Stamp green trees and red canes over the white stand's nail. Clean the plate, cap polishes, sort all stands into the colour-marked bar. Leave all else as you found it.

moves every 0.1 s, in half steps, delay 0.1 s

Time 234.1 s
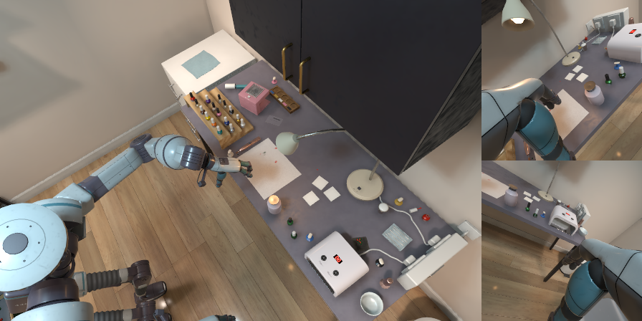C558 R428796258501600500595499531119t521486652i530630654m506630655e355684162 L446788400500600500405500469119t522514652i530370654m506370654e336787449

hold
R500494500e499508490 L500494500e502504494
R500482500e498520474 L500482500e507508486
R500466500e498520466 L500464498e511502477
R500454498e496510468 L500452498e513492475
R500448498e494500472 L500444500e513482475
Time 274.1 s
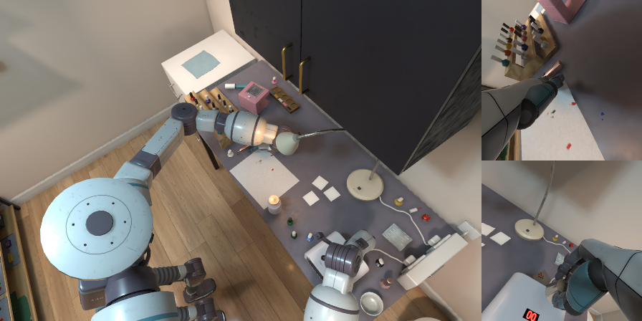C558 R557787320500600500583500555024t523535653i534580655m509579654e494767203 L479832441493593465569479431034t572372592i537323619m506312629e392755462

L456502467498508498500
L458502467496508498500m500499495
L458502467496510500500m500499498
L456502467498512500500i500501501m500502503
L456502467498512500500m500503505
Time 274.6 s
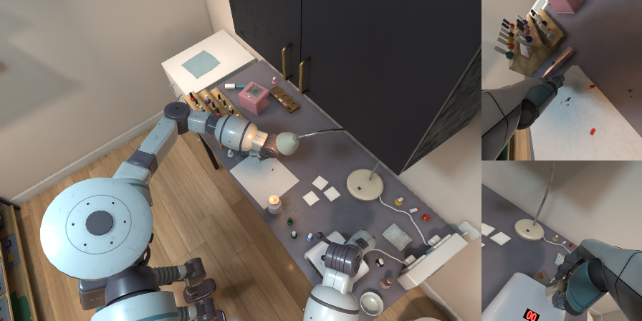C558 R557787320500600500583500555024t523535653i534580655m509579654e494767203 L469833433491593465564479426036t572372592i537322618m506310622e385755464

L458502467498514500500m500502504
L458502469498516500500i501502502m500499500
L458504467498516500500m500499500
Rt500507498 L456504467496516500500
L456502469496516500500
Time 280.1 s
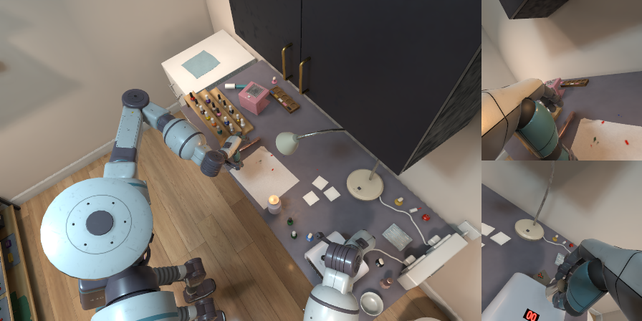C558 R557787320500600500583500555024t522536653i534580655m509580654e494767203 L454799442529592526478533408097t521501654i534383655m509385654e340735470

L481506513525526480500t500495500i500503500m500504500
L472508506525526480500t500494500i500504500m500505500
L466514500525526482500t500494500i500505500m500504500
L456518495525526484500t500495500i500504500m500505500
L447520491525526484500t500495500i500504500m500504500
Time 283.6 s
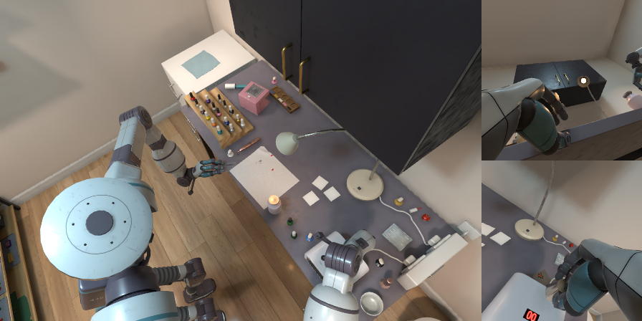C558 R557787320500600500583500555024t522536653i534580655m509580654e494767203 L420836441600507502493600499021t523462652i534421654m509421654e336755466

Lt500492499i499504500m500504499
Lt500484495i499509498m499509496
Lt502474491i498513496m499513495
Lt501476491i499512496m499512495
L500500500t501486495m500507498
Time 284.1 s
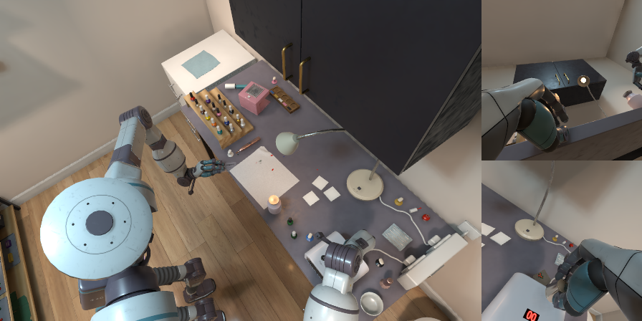C558 R557787320500600500583500555024t522536653i534580655m509580654e494767203 L420835442600507502493600499000t523446648i532429652m508430651e336755466

Lt500494498i500505499m500504499
Li499506499m500505499
Lt500492497i499507498m500506498
Lt500490497i499508498m500507498
hold
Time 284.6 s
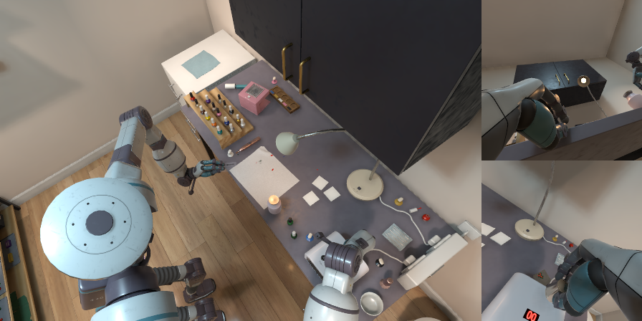C558 R557787320500600500583500555024t522536653i534580655m509580654e494767203 L420835442600507502493600500000t524447649i533430653m509431652e336755466

Lt500488496i499508498m499508497
L500500500t501486495i498509497m499509497
R512504507500498500500 L486498499t501485494i498510496m499509496
R529510520500494498500 L466494500t501484493i498511496m499510495
R544518531500490498500 L450482499t501483493
R552524537502486498500 L450466499m499510495
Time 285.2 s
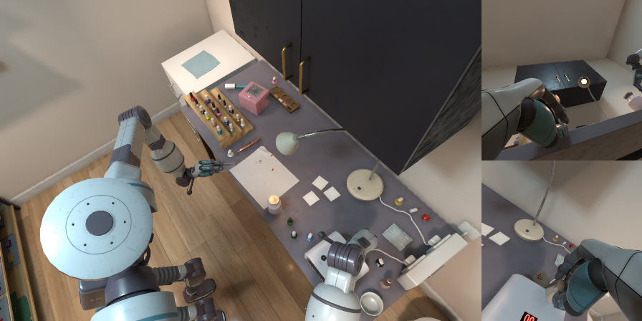C558 R561788323500600500582500558024t522536653i534580655m509580654e496768207 L416834442600507502493600500000t523446650i533430653m509432653e333753466

R546526531502486498500t501508498m499497499 L476448493500502500500t501481492i498512495m499510495
R531522522500490498500t501510498i499495498 L511434485500504500500t502480491i498513495m499511495
R527526518500490498500m499496499 L551434475500506500500
R530536524502488498500e505506522 L576444469498506500500i498514495
R536556530502486500500t501506499i499496499m500498500 L590454466498506504500
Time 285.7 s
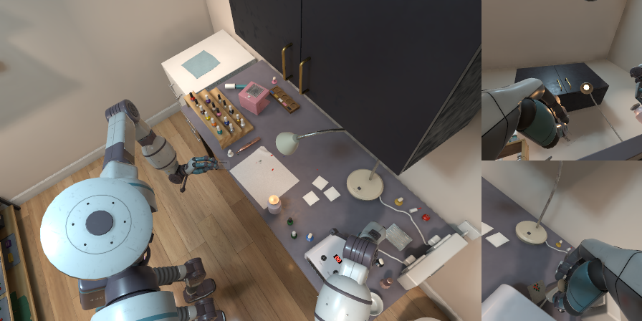C558 R571795330501600500575500566023t522536653i534580654m508579655e498770215 L417820437600508500492600500000t523446650i533430654m508432653e326742466

R540568534500484500500t501508498i499495499m500497499 L592456462500508508500
R536568530500486502500t501509498 L582460465503506510500
R529552522500490500500t501510497i499494498 L566468470505504510500
R517530513502494500500t501510498 L556472471505504512500
Ri499493498m500495498 L554474471505504514500
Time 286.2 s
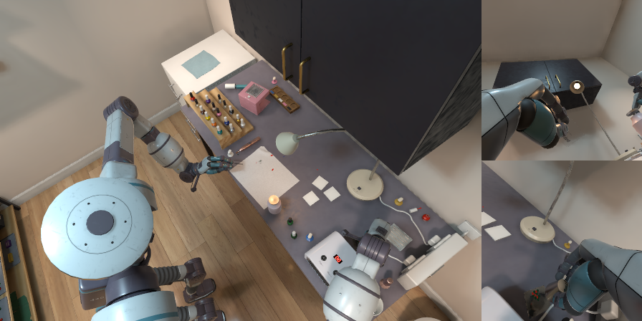C558 R580809337499600499567501574023t522536653i534580654m508579655e499773224 L437811429599514497486599501000t523446650i532431654m508433653e325739467

R500502500t501508499i499494499m500496499 L566470464507504518500
Rt500507498m500497499 L582468457507506522500
L591466450508508528500
L595468450510508529500
L595472448510508531500
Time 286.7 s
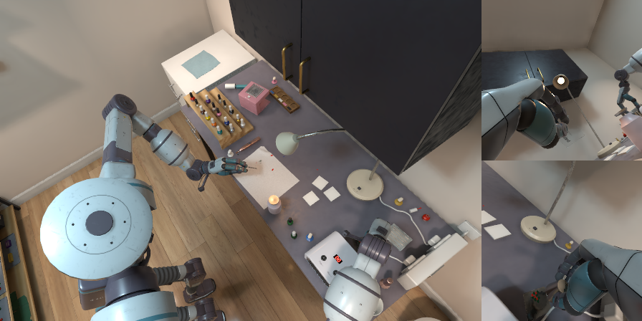C558 R580811338500600500566500575023t521536653i534579655m508579655e499774225 L458803417594534494467594509000t523446650i532431654m508433653e326736467

L595476448508510532500
L597480446508514530500e553506513
L599484448508516530500e569508514
L607486445508518530500e583516513
R502500500 L605490445506518528500e595518510
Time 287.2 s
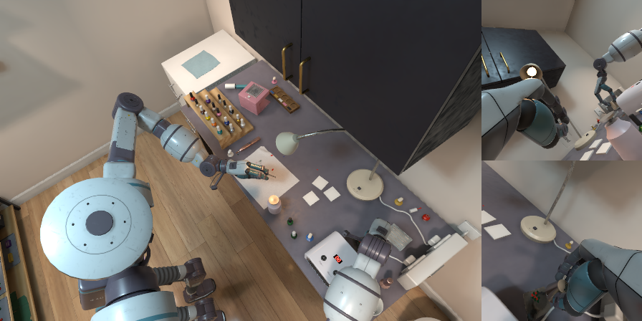C558 R580811338500600500566500575023t521535653i534579655m508579655e499774225 L483799403581557488445581521000t523446650i532431654m508433653e341739470

L599496450503518524500
L601496450503522520500
L601500452503524520500
L603504454503524518500
L603506456501524516500
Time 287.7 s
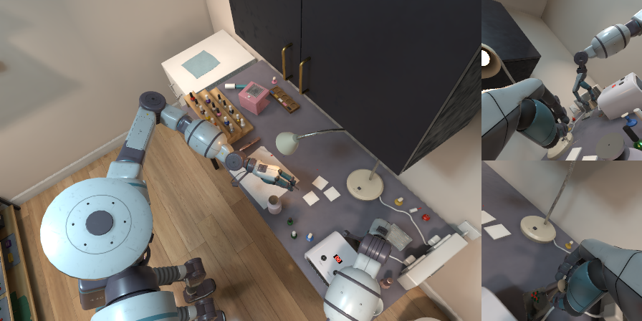C558 R580811338500600500566500575023t521535653i534579655m508579655e499774225 L509799390565573477436568535000t523446650i532431654m508433653e370742470

L603508456501526512500
L602510460501526510500
L596514462500526506500
L596514464498528504500
L598516462498530504500
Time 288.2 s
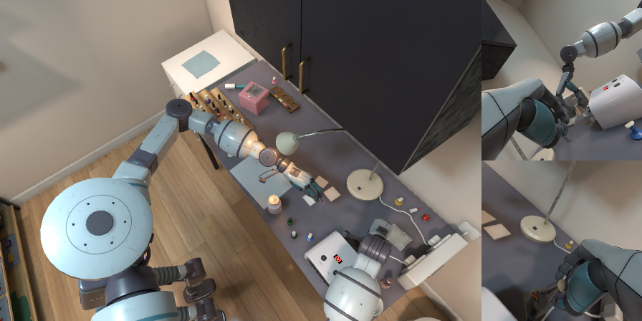C558 R580811338500600500566500575023t521535653i534579655m508579655e499774225 L534802378550579463440562551000t523446650i532431654m508433653e396759460

L602516462498530502500
L604516462498528502500
L590516466498526502500
L570510472500520500500
L543508483500512500500
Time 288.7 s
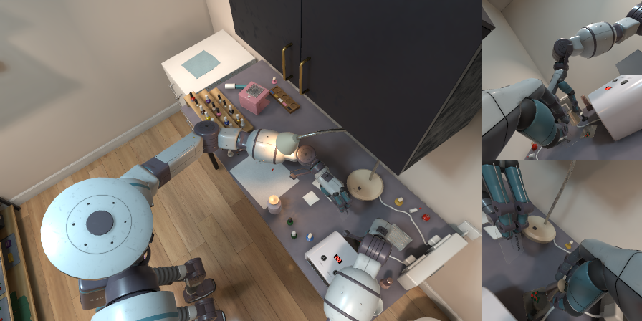C558 R581811338500600500566500575023t521535653i534579655m508579655e499774225 L557806368537579451453562563000t523446650i532431654m508433653e420770443

L518502493
hold
hold
hold
R502518500
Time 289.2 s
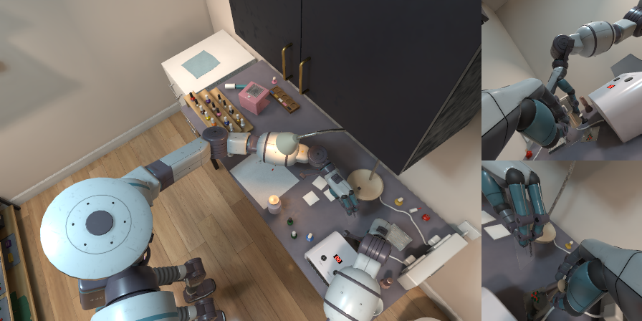C558 R580811338500600500566500575023t521535653i534579655m508579655e499774225 L562807366534579449456562566000t523446650i532431654m508433653e427771438

R504534502
R504544502
R504542504
R502534502
R500526500
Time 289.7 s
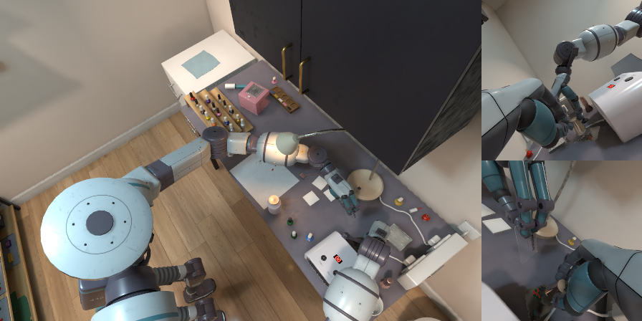C558 R581820338499600500566500575023t521535653i534579655m508579655e498778226 L562807366534579449456562566000t523446650i532431654m508433653e427771438

R500516498
Rt501509498m500497499 L502502500
Rt501511498i499494498m500496499
Lt501480491
hold
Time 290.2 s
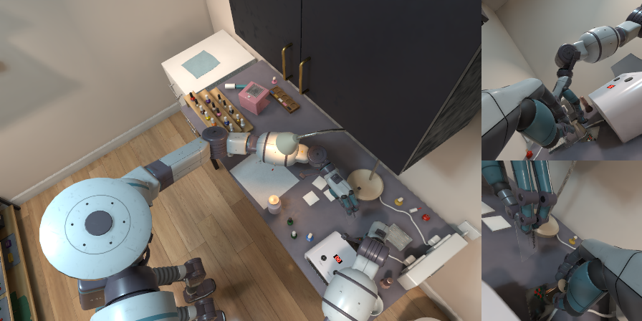C558 R582820338500600501566499575023t521536653i533579654m508579654e497778226 L562807366534579449456562566000t523446650i532431654m508433653e427771437

R500512498
R500508498
R500506500
hold
R498504498
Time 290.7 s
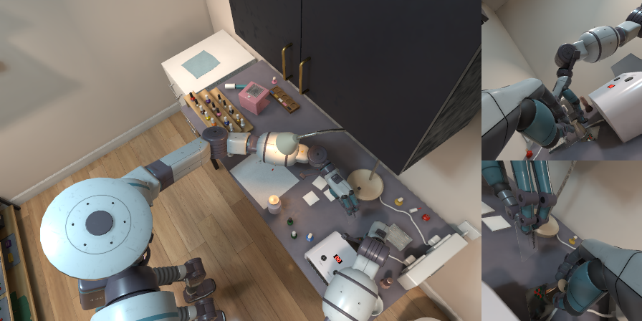C558 R582820338500600500566500575023t521536653i534579654m508579655e498778226 L562807366534579449456562566000t523446650i532431654m508433653e427771437

R498504500
R500504508
R501502518
R499502524
R500504526
